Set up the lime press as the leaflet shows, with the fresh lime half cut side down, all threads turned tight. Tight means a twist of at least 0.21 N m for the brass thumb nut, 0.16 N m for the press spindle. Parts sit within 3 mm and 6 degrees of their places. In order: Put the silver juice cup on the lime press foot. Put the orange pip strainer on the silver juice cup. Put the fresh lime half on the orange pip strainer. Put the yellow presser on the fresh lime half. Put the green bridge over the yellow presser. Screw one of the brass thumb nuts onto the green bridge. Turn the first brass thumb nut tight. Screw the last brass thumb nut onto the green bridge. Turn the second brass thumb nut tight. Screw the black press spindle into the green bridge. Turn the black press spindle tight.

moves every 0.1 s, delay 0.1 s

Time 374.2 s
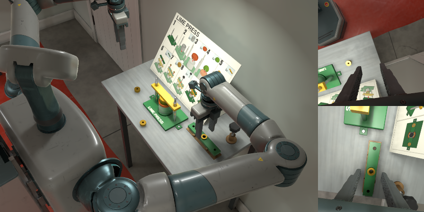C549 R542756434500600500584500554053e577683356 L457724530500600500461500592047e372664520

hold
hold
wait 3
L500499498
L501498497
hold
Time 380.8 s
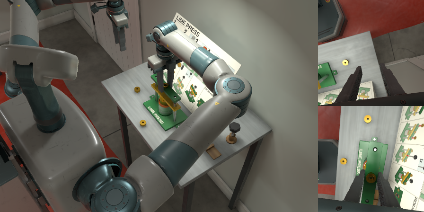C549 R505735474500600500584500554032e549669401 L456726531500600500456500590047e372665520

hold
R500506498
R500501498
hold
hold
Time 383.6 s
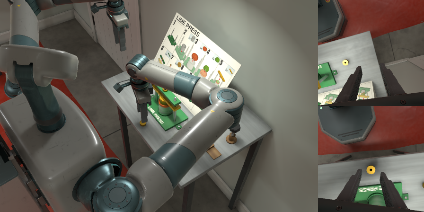C549 R481758456500600500467500595048e547684403 L456726531500600500456500590047e372665520

hold
hold
hold
R500499499
R500500499500501500500
R500507499500508500500
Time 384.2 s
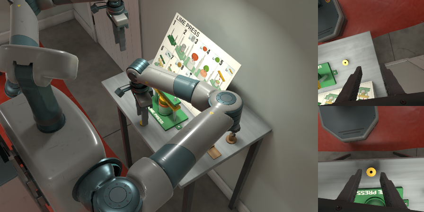C549 R481761456500600500463500593048e547686403 L456726531500600500456500590047e372665520

R500516500500514500500
R500524499500514500500
R500525499
R499518499
R500510499
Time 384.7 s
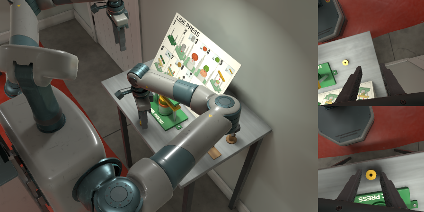C549 R481768456500600499475501597048e546690403 L456726531500600500456500590047e372665520

hold
R500500499501500500460
R500499499501500500460
R500499499501500500470
hold
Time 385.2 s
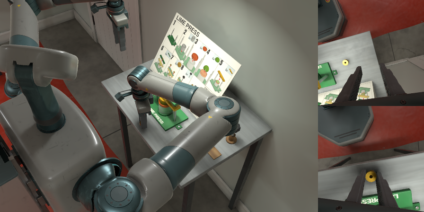C549 R481770456500600500476500597026e546692402 L456726531500600500456500590047e372665520

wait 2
R500491499500498500500
R500481499500494500500
R500466499500485500500
R499454498500475500500
R500444498500466500500
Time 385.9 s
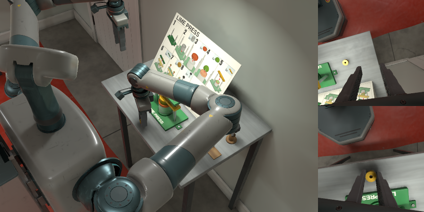C549 R481766456500600500471500596026e547689402 L456726531500600500456500590047e372665520

R503438499499460500500
R514439500499457500500
R526442501499455500500
R540450502500455500500
R549456503500455500500
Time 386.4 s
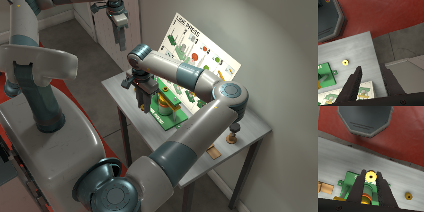C549 R483746456500600500431500573026e549674401 L456726531500600500456500590047e372665520

R554461503500456500500
R555464503500456499500
R553469503500457499500
R548478503500458499500
R535492502500465500500
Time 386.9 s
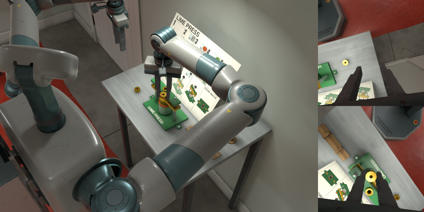C549 R505728458500600500401500515026e557667392 L456726531500600500456500590047e372665520

R522505501500473500500
R510509499500483499500
R504506499
hold
R500500498501499500500
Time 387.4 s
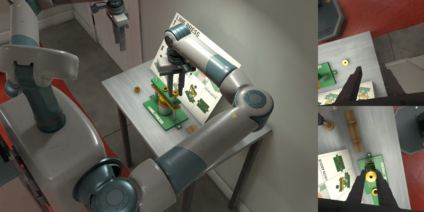C549 R514728459500600499402500481026e560668388 L456726531500600500456500590047e372665520

hold
hold
R500503499
R500508499
R500511499
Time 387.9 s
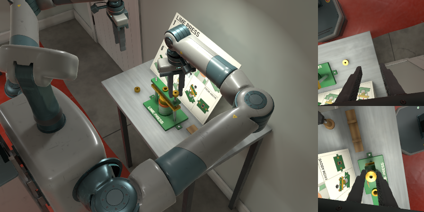C549 R514728459500600500402500479026e560668388 L456726531500600500456500590047e372665520

R500513499
R500513499
R500514499
R500510499
hold
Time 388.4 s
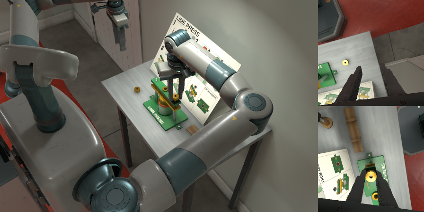C549 R514733459500600500402500479026e561671388 L456726531500600500456500590047e372665520

hold
hold
hold
R500501499500522500500
R500501499500544500500
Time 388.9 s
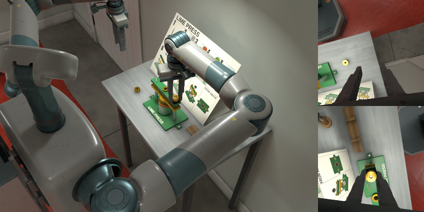C549 R514735459500600500402500479026e561672388 L456726531500600500456500590047e372665520

R500501499500563500500
R500501498500570500500
R500501498500573500500
R500501498500573500500e499496501
R500501499500574500500
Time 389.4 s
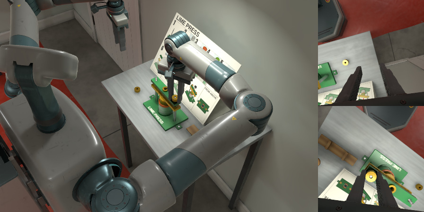C549 R514735459500600500413500550026e561672388 L456726531500600500456500590047e372665520

R500501499500574500500
R500501499500574500500
R500501499500574500500
R500501499501574500500
R500501499501574500500
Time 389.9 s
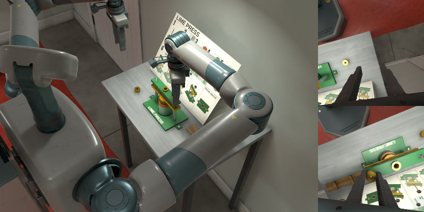C549 R514735459500600500503500600026e560670388 L456726531500600500456500590047e372665520

R500501499501574500500
R500501499500574500500
R500500499500574500500
R500500499500574500500
R500500499501574500500
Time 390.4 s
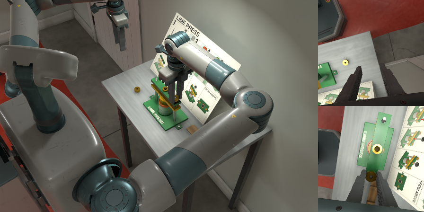C549 R514735459500600500580500560026e561669388 L456726531500600500456500590047e372665520

R500500499501574500500e498494502
R500500499500574500500
R500500499500574500500
R500500499500574500500
R500500499500574500500
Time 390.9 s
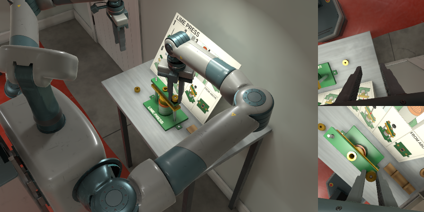C549 R514735459500600500590500457026e560666388 L456726531500600500456500590047e372665520

R500500499500573500500
R500500499500573500500
R500500499500573500500
R500500499500573500500
R500500499500573500500
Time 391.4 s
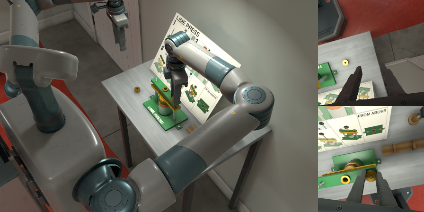C549 R514735459500600500523500403026e560664387 L456726531500600500456500590047e372665520

R500500499500570500500
R500500499500552500500
hold
hold
hold
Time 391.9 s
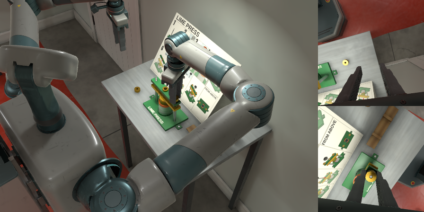C549 R514735459500600500443500418026e560662387 L456726531500600500456500590047e372665520

R500500499500501500500
hold
hold
R500500499500500500513
hold
hold
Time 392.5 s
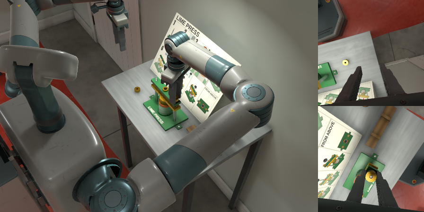C549 R514735459500600500441500419034e560662387 L456726531500600500456500590047e372665520

hold
R500498498500496500500
R500499498500478500500
R500499498500456500500e500503501
R500499498500439500500
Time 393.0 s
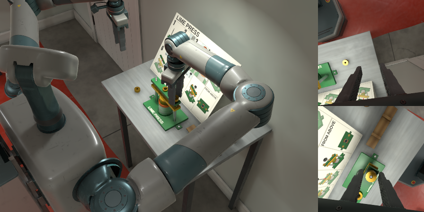C549 R514735459500600500446500416039e560662387 L456726531500600500456500590047e372665520

R500499499500431500500
R500499498500429500500
R500500499500428500500
R500499499501428500500
R500499499501428500500
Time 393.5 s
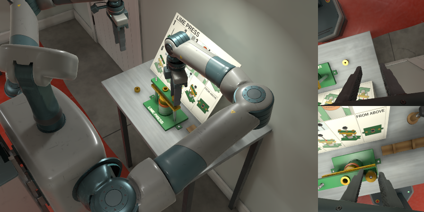C549 R514735459500600500530500405039e560664388 L456726531500600500456500590047e372665520

R500499498501427500500
R499499498500427500500
R499499498500427500500
R499499499500428500500
R500499499500428500500
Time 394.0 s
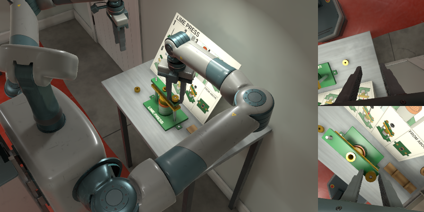C549 R514735459500600500596500472039e560667388 L456726531500600500456500590047e372665520

R500499499500428500500
R500499499500427500500
R500499499501427500500
R500499499501427500500
R500500498500428500500
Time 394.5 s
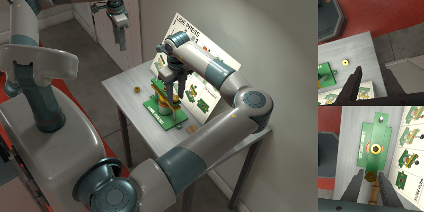C549 R514735459500600500577500564039e560669388 L456726531500600500456500590047e372665520

R500500498500428500500
R500499498500428500500
R500499499500427500500
R500499499500427500500
R499499499500427500500
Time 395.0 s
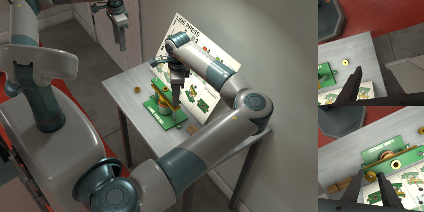C549 R514735459500600500499500600039e561671388 L456726531500600500456500590047e372665520

R499499499500431500500
R500499498500449500500
R500499498
hold
R500499498500497500461
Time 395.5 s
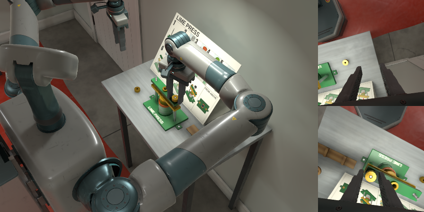C549 R514735459500600500420500561039e561672388 L456726531500600500456500590047e372665520

hold
hold
hold
R500499499501503500500
R500499499501522500500e499495501
R500499499500543500500
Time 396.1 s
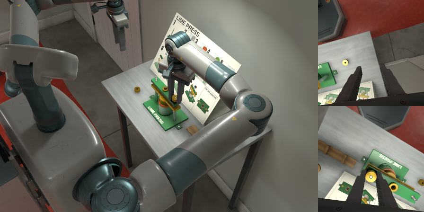C549 R514735459500600500419500559026e561672388 L456726531500600500456500590047e372665520

R500499499500560500500
R500499499500568500500
R500499499500571500500
R500499499500573500500
R500499499500573500500
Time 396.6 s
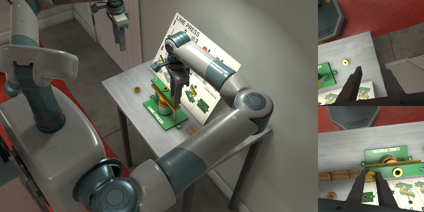C549 R514735459499600500478500598026e561670388 L456726531500600500456500590047e372665520

R500499499500573500500
R500499499500573500500
R500499499500573500500
R500499499500573500500
R500499499500572500500
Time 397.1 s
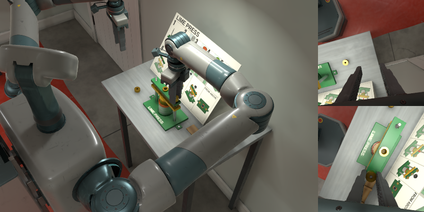C549 R514735459500600500569500572026e561669387 L456726531500600500456500590047e372665520

R500499499500572500500
R500499499500572500500
R500499499500573500500
R500499499500573500500
R500499499500573500500
